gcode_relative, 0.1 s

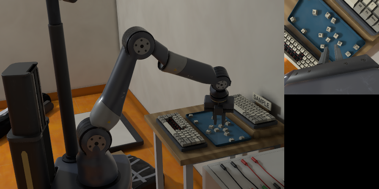R 529 204 66, 6 34 -94, 98 -21 -2, 20. Camera 300 -1348 816, -4 93 -37, 100 2 -6

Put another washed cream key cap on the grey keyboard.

G91 G1 X20.2 Y-8.5 Z-2.0 A-0.2 B-0.3 C9.1 S19.7
